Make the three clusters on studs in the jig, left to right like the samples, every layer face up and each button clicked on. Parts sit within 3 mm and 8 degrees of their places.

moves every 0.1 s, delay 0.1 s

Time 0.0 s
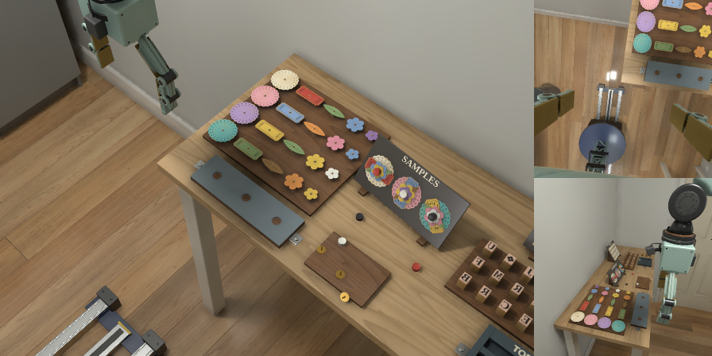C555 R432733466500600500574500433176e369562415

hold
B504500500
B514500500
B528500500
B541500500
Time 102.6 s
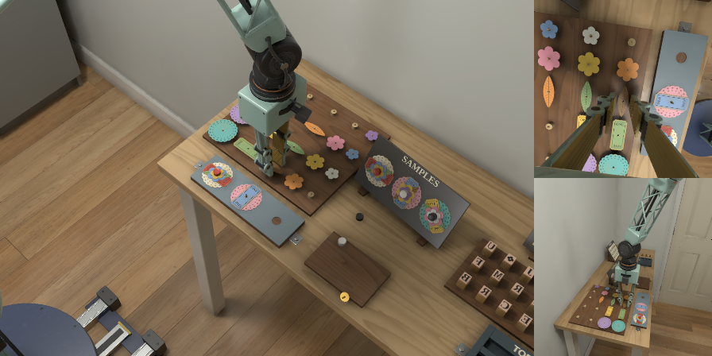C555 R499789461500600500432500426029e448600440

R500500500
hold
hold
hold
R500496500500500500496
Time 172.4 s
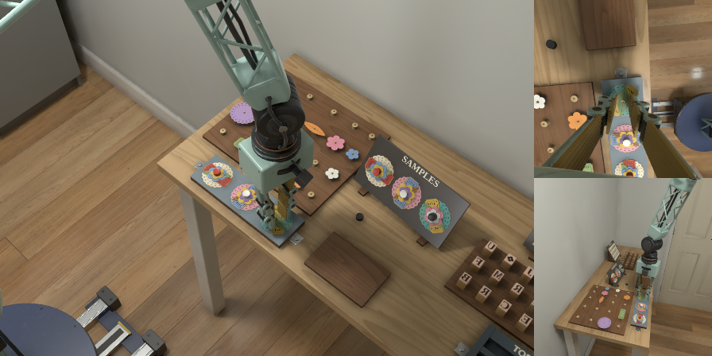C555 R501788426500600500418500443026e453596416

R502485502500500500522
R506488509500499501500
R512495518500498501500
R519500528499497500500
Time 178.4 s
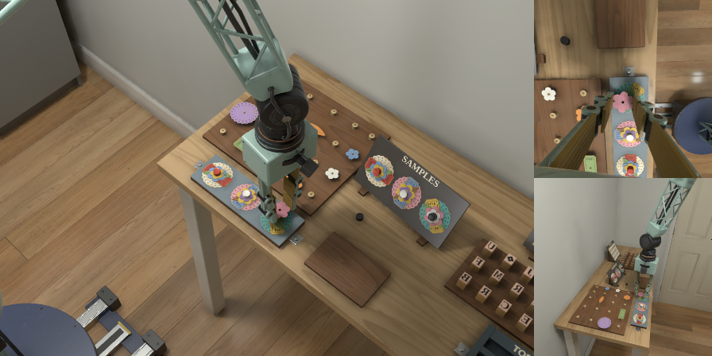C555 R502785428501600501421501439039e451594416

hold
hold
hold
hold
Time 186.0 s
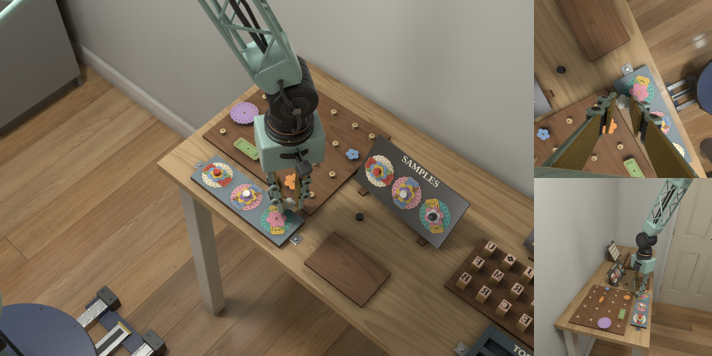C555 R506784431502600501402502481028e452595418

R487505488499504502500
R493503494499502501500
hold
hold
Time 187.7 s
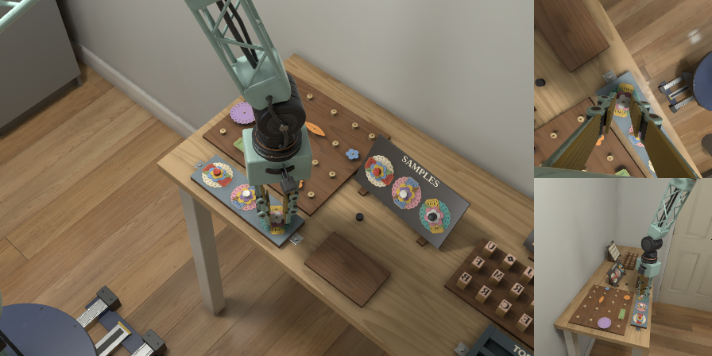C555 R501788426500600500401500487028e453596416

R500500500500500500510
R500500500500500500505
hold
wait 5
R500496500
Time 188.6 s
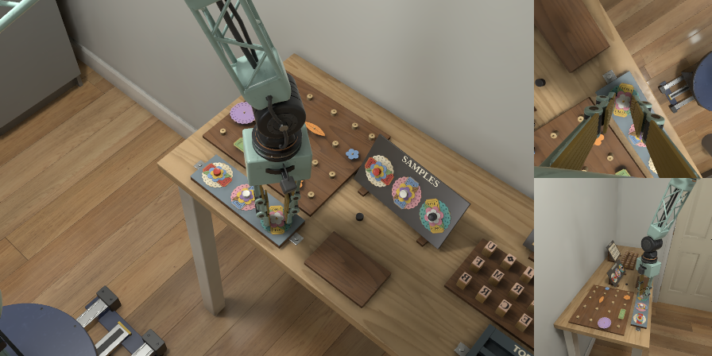C555 R501788426500600500401500487033e453596416

R500492500
R501488500
R503488500500500500494
R511491500500501501500
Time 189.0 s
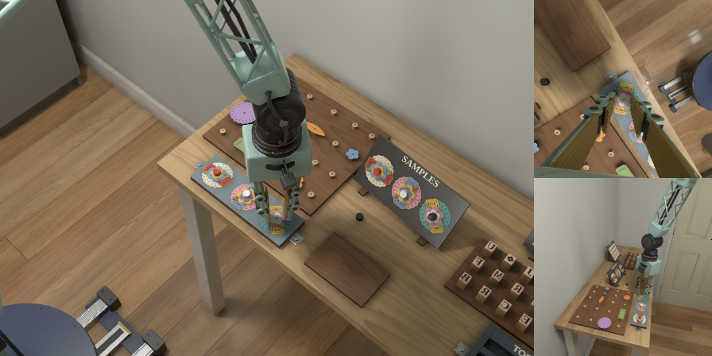C555 R501784426501600500401501487033e451594415

R522496501
R537500503500502500500
R547500504500503500500
R553500504500503500500
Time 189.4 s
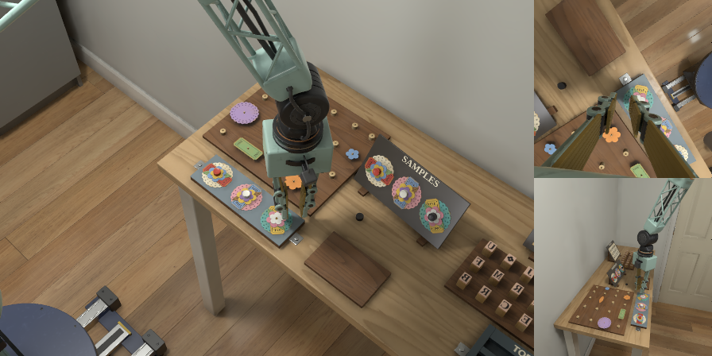C555 R512782427499600500401500489027e453595415

R554501504500503499500
R552503504500503498500
R548504504
R541505503500502498500
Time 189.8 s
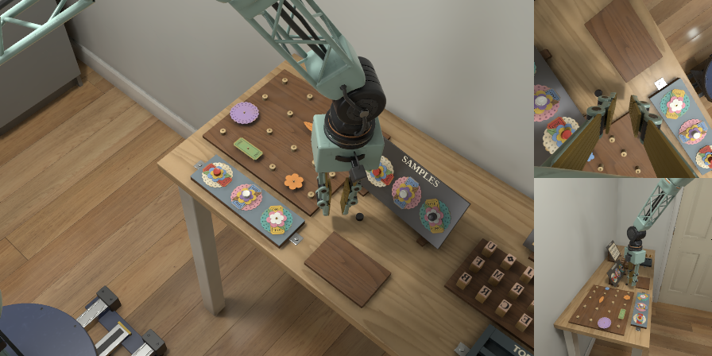C555 R534783429498600500400498493027e460606414

R531505502500502497500
R519504501
R509503500
R503501500
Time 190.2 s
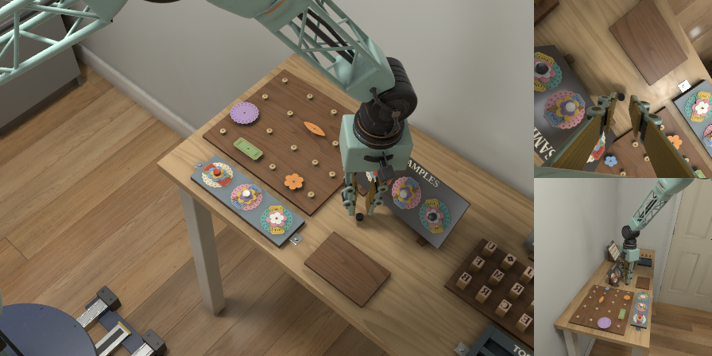C555 R545784429498600500400498495027e465615414

R501500500
hold
hold
R500503500
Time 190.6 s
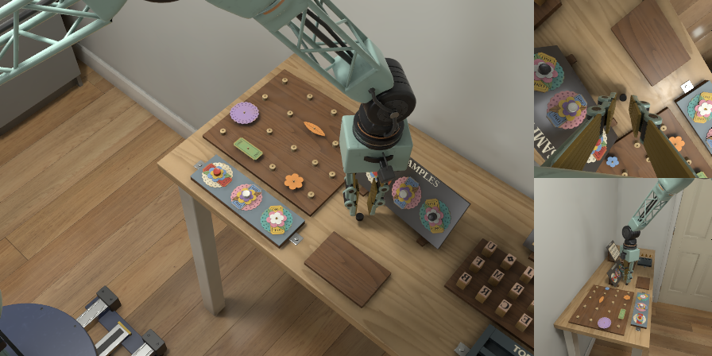C555 R546785429500600500400500495027e465615414

R500505500
R500511500
R500514500
R500514500
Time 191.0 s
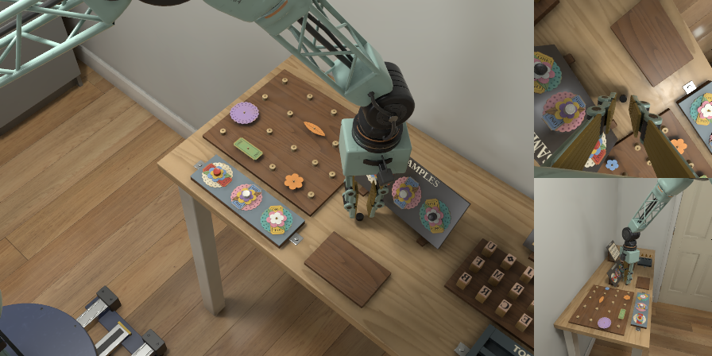C555 R546788429500600500400500495027e466617415

R500512500
R499508500
R500506500
R500502500
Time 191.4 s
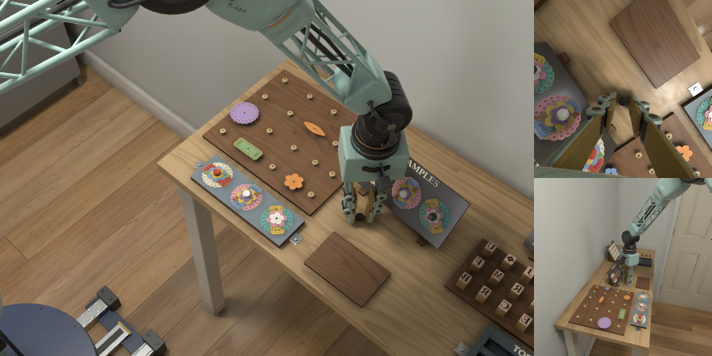C555 R546792429500600500400500495027e468620415

hold
R500500500500500500483
R500500500
hold
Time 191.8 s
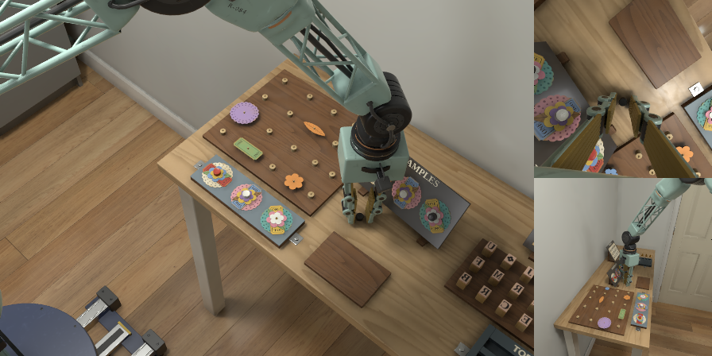C555 R546793429500600500400500495027e468620415

hold
hold
hold
R500500500500500500493
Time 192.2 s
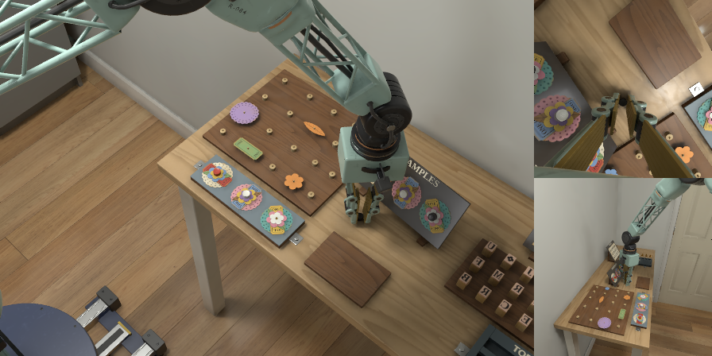C555 R546793429500600500400500495015e468621415

hold
hold
R500495500
R500489500
R500480500
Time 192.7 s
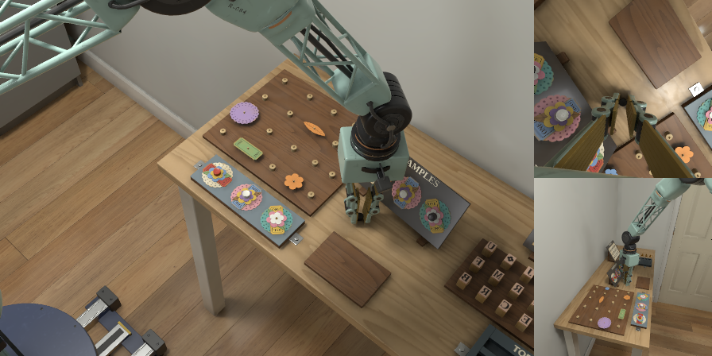C555 R546792429500600500400500495015e468620415

R498477500
R492481499
R482489498
R468497498
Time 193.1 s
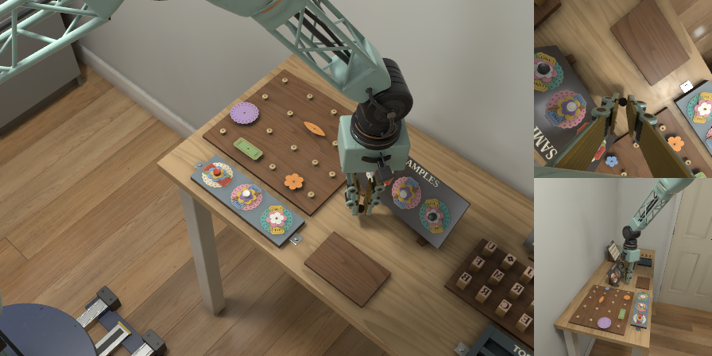C555 R545784429501600500400501495015e464613414

R455498497
R446499496
R444500496
R445501496
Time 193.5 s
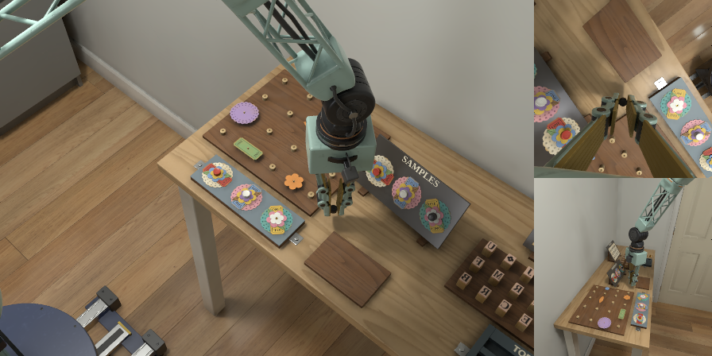C555 R527783428502600500400502495015e458603414

R448503496
R456503497500500503500
R468504498
R481503499
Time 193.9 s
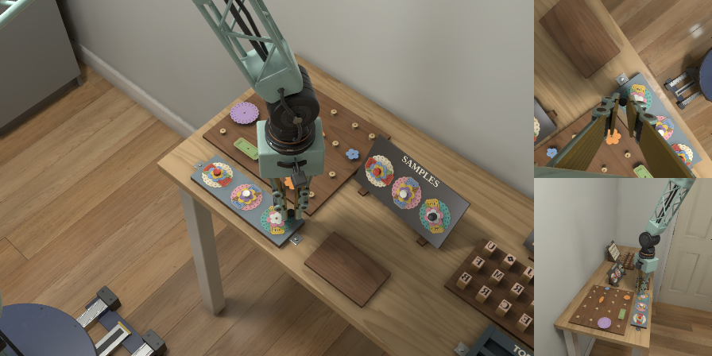C555 R506784426502600500400502495015e452594415

R491502500
R497501500
hold
hold
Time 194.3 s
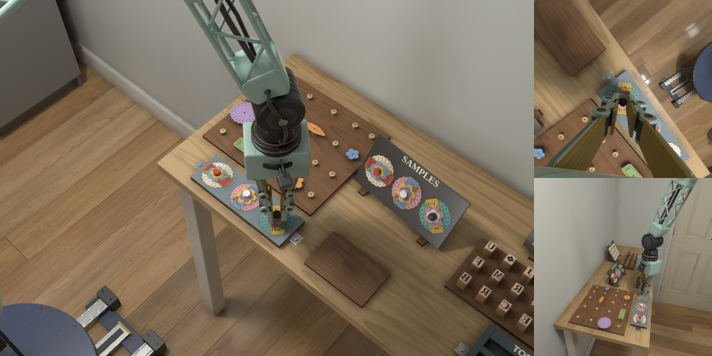C555 R501784426500600500400500495015e451593415

hold
R500502500
R500504500
R500505500
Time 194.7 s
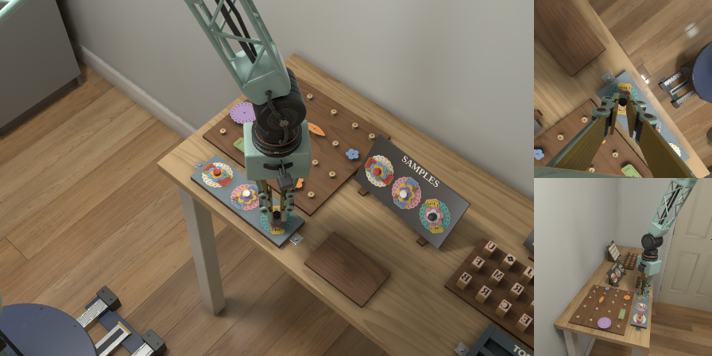C555 R501785426500600500400500495015e451593415

R500505500
R500503500
R500502500
hold
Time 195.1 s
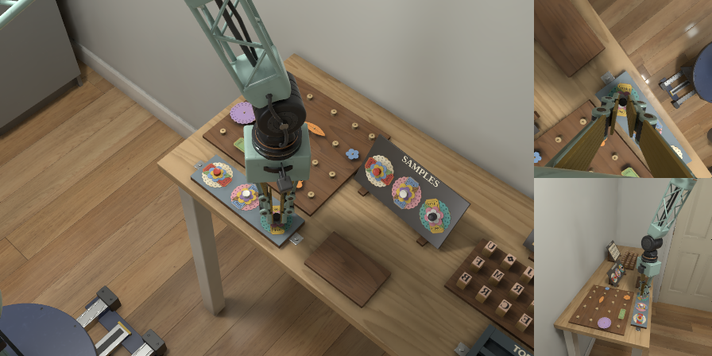C555 R501787426500600500400500495015e452595416

hold
hold
R500500500500500500510
R500500500500500500508
hold
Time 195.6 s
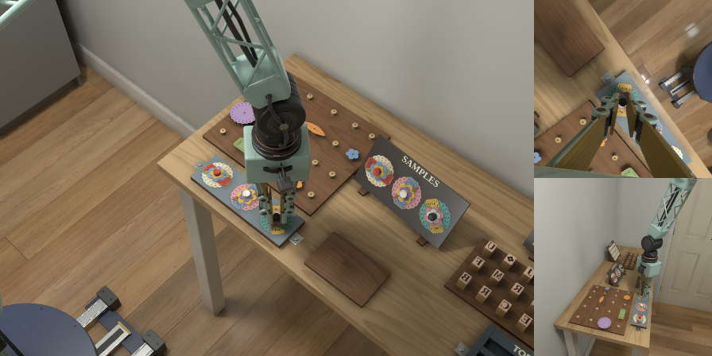C555 R501787426500600500400500495021e452595416

hold
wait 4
R500498500
R500496500
R500494500
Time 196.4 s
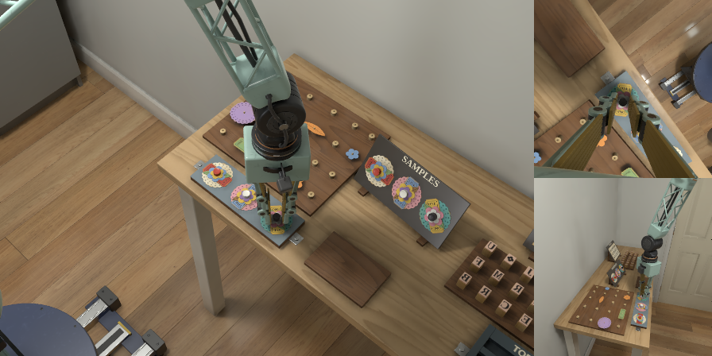C555 R501787426500600500400500495023e452595415

R500494500
R500496500
R500498500
hold
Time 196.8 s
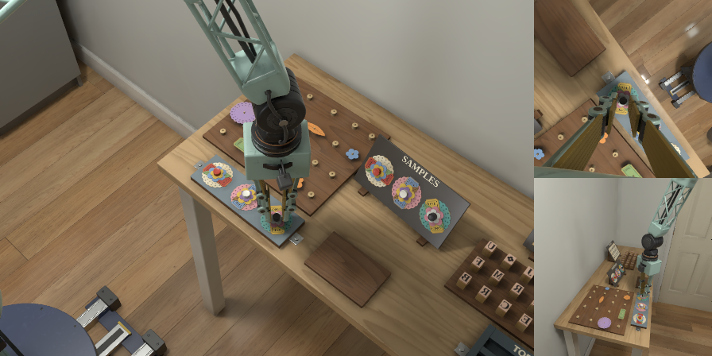C555 R501784426500600500400500495024e451593415

R500500500500500500476
hold
hold
hold
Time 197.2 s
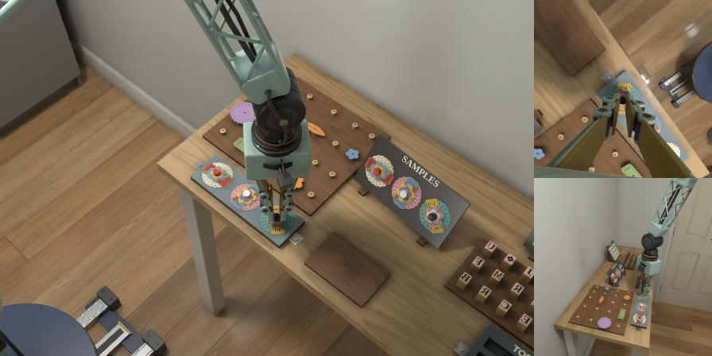C555 R501784426500600500400500495005e451593415

hold
hold
R500501500
R500502500
R500505500
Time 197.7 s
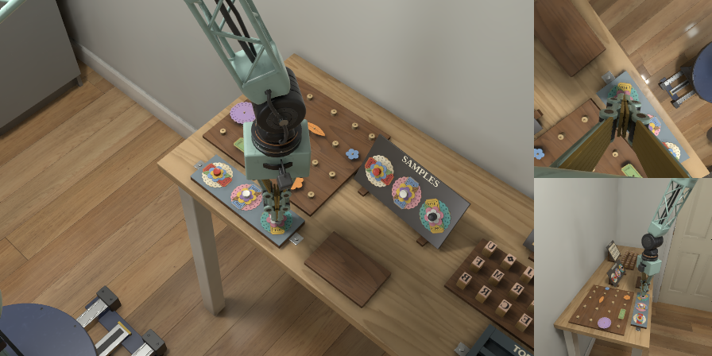C555 R501784426500600500400500495000e451593415

R500508500
R500509500
R500510500
R500512500
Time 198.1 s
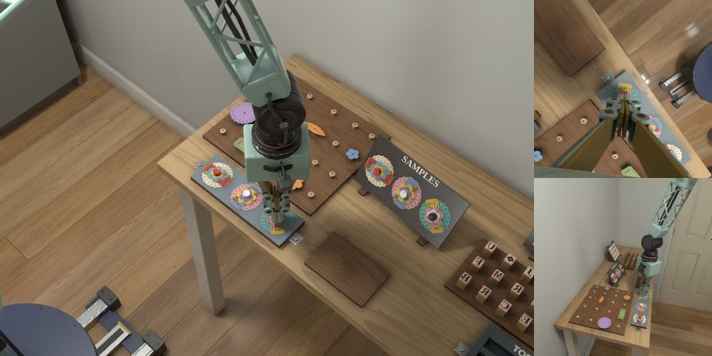C555 R501786426500600500400500495000e452594415

R500512500
hold
hold
R500508500
R500503500
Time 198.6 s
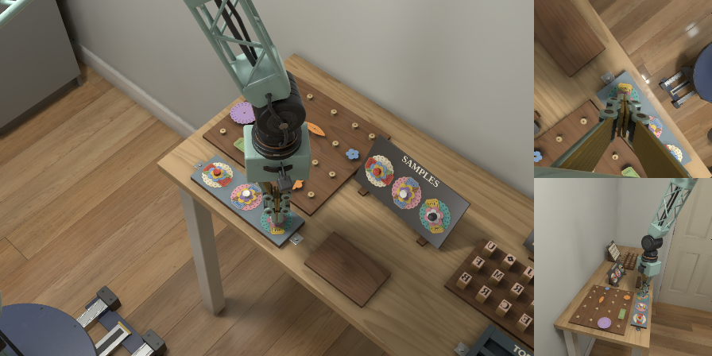C555 R501786426500600500400500495000e452595415

R500488500
R499471499500500500540
R495455495500500500540
R491450490500500500540
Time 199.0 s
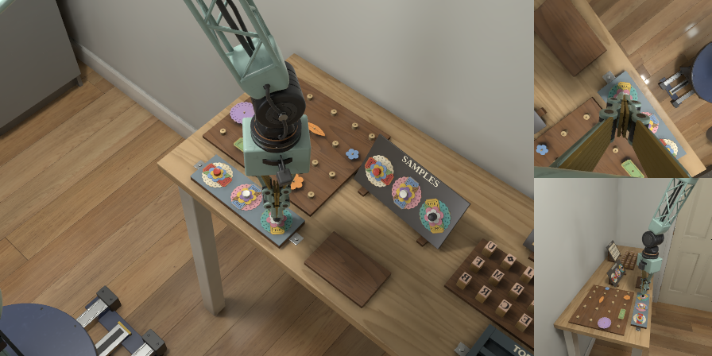C555 R500778426501600500400501495000e449591415

R481450479500500501540
R472453469500500501540
R466461462500500501540
R464471461499500502540
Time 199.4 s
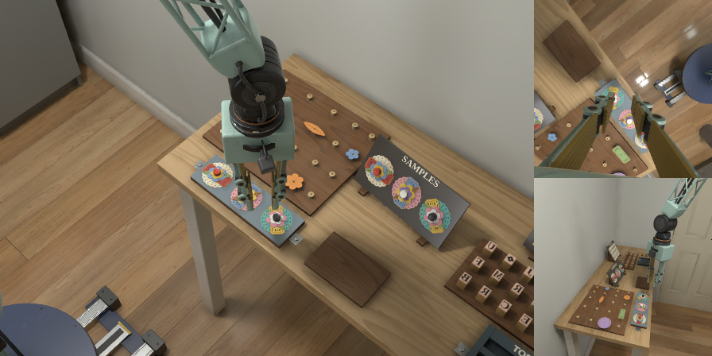C555 R492758416502600501400502495040e435573407

R468483466499500502540
R476492474499500502540
R485498484499500502540
R492500492499500502535
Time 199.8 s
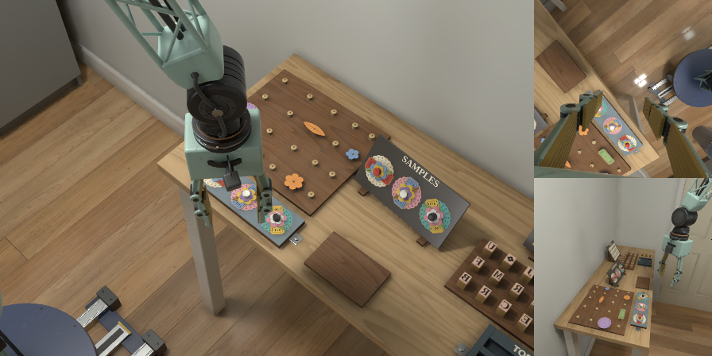C555 R480752403502600501400502495092e424563398

hold
hold
hold
hold
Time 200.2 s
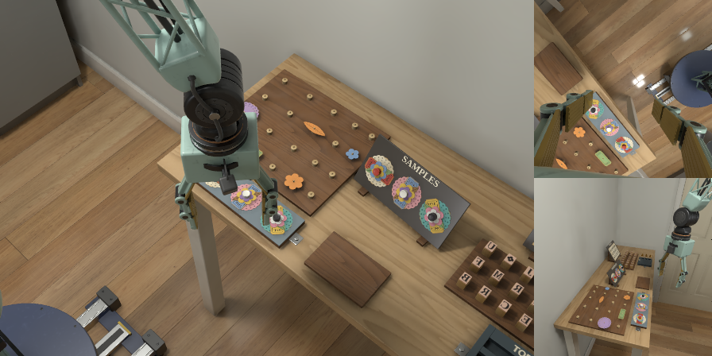C555 R479752402501600501400501495120e424562397

hold
hold
hold
hold
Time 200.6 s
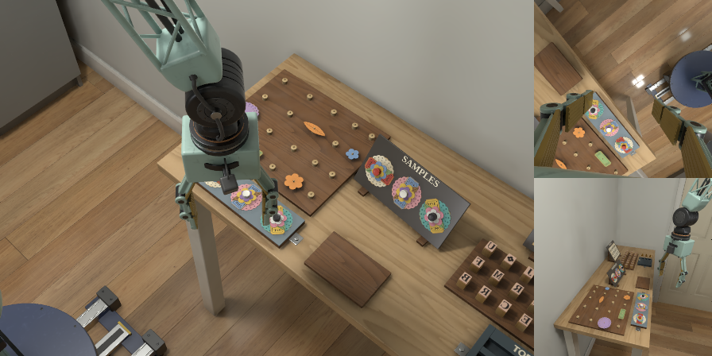C555 R479752402500600500400500495120e424563397

hold
hold
hold
hold
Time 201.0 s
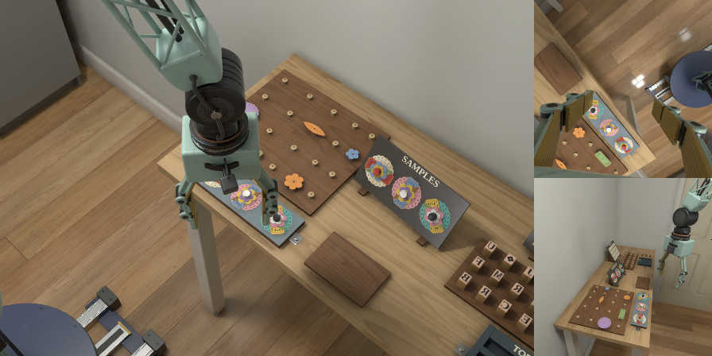C555 R479752402500600500400500495120e424563397

done
